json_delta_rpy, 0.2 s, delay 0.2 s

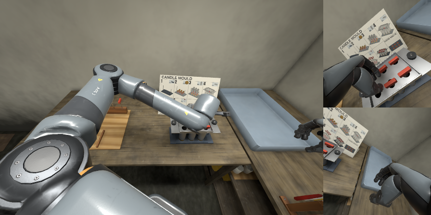R 511 -326 295, -1 -1 -100, 99 13 -1, 34, tips 17 22 123, 26 72 125, 6 72 124, -13 40 66. L 521 50 186, -5 -2 -100, -89 -45 5, 18, tips 16 -29 123, 25 -64 124, 6 -64 124, -13 -40 66. Base. Head 27 45. Camera 123 36 641, 63 32 -70, 46 -89 0

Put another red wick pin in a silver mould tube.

{"right": {"grip": 0.36}, "left": {"position": {"x": -0.4, "y": 2.6, "z": 1.1}}}
